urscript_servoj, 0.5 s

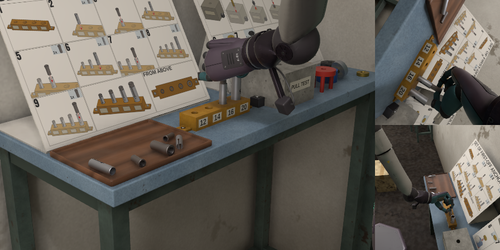R joints 16 37 -22 120 -20 -48 -63, 529 -311 89, 44 -84 -33, 85 51 -16, 3, tips 18 34 106, 18 58 108, 7 45 62, -10 43 56, -22 42 51. Torso joints 646. Camera 87 649 364, 45 -82 -34, -88 -48 0
servoj([0.2723, 0.6504, -0.3885, 2.0952, -0.3446, -0.8429, -1.1022])
rq_move(247)
set_thumb([0.018, 0.034, 0.106])
set_index([0.018, 0.058, 0.108])
set_middle([0.007, 0.045, 0.062])
set_ring([-0.010, 0.043, 0.056])
set_little([-0.022, 0.042, 0.051])
set_torso([0.646])

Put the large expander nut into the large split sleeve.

servoj([0.3010, 0.7079, -0.3715, 2.0947, -0.3338, -0.9346, -1.0820])
rq_move(255)
set_thumb([0.018, 0.038, 0.104])
set_index([0.019, 0.052, 0.105])
set_ring([-0.010, 0.044, 0.056])
set_little([-0.021, 0.041, 0.051])
